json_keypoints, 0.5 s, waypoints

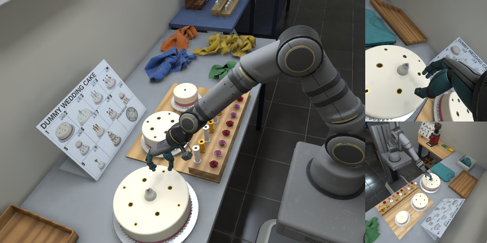R 541 139 175, 0 13 -99, 96 28 3, 37, tips 13 15 105, 20 64 105, 5 64 105. Base. Camera 183 552 902, 37 -60 -71, -90 -42 -11
{"arm": {"points": [541.5, 123.4, 294.1, 513.7, 131.4, 174.2, 568.2, 147.6, 176.1], "thumb": [12.8, 14.7, 104.5], "index": [20.1, 64.3, 105.0], "middle": [5.5, 64.1, 105.0]}, "base": [0.0, 0.0, 0.000]}

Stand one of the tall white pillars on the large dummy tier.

{"arm": {"points": [493.9, 0.8, 268.0, 466.4, 0.2, 147.9, 522.5, 2.0, 148.1], "thumb": [12.6, 15.2, 104.5], "index": [20.1, 63.5, 105.8], "middle": [5.5, 64.2, 105.0]}, "base": [-0.1, -0.1, 0.000]}
